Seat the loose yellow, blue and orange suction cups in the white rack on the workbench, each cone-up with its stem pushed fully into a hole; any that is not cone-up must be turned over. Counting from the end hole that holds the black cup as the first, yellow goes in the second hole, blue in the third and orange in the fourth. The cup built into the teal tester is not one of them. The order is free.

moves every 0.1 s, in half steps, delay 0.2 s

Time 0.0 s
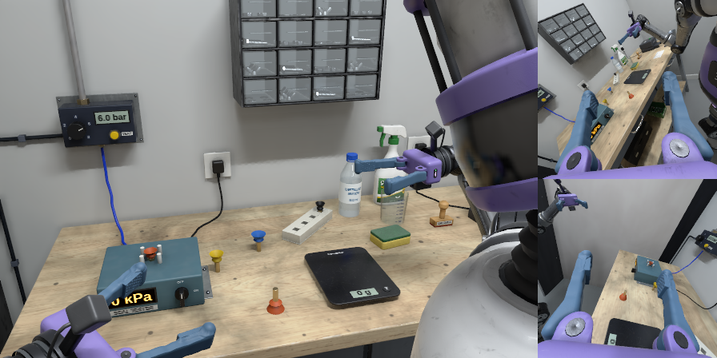C521 R547575448405507470470499595100e624636424 L473576355560507580576528441100e459630258

hold
R489508506499504496500
R469520513498508489500
R451532522499512484500
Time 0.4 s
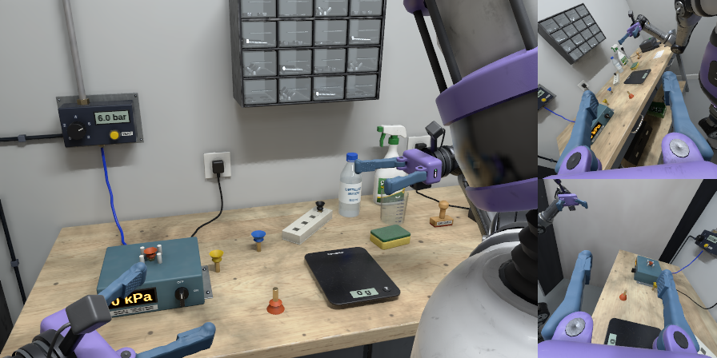C521 R546576449405508471471500596100e624636424 L473576355560507580576528441100e459630258

R438542528498518477500
R431548533496520475500
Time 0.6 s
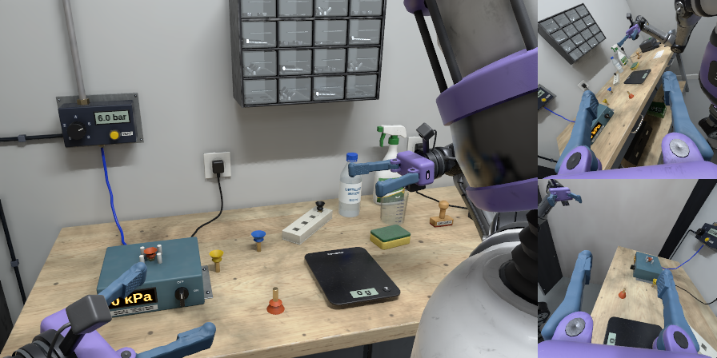C521 R542578450404512473474502596100e625635425 L473576355560507580576528441100e459630258

R427550534497522473495
R425552535497524471500
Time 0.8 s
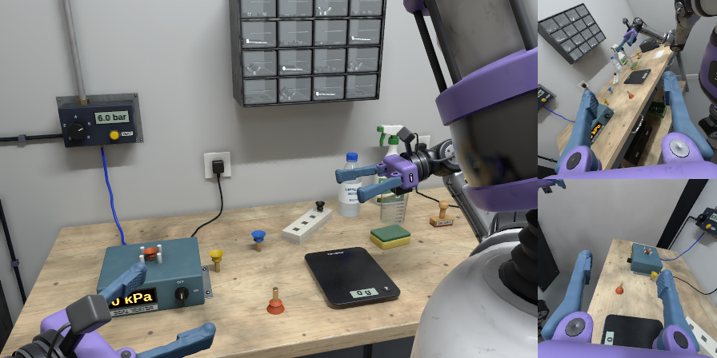C521 R533585454404522481482506598100e627631429 L473576355560507580576528441100e459630258

R425552535497524471492
R425552535497522473500
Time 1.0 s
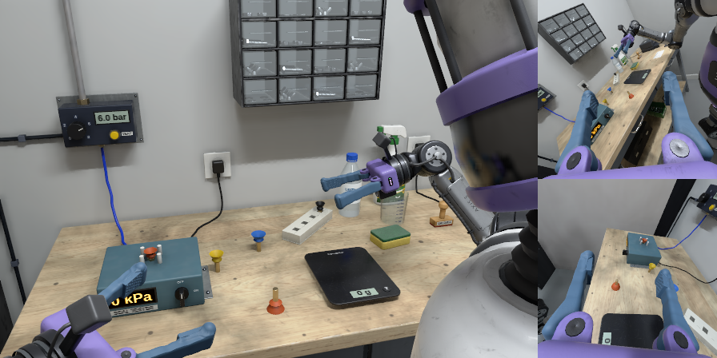C521 R525590458406533489491509599095e628626434 L473576355560507580576528441100e459630258

R425552535497522473493
R431548533496522475500
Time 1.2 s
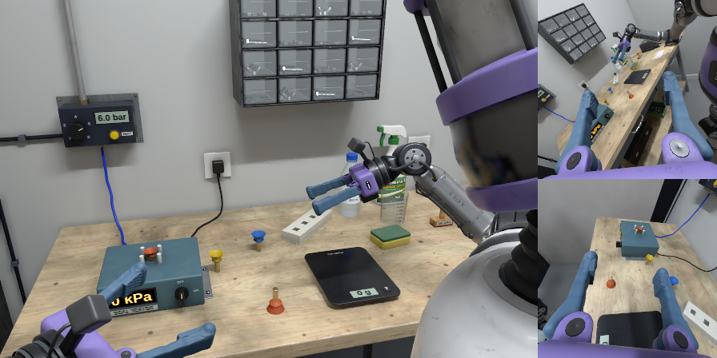C521 R516596462410542496500511599087e628618440 L473576355560507580576528441100e459630258

R442540528498518477500
R451534526499516482492e464436544
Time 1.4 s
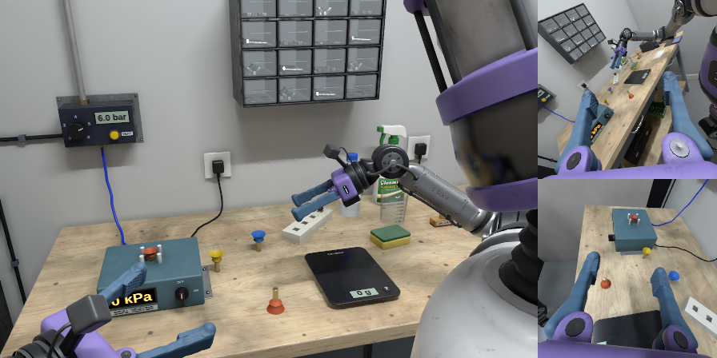C521 R510601465413549500507511599081e627613444 L473576355560507580576528441100e459630258

R452534528499518482500e440492530
R448538529497518481500e411538519
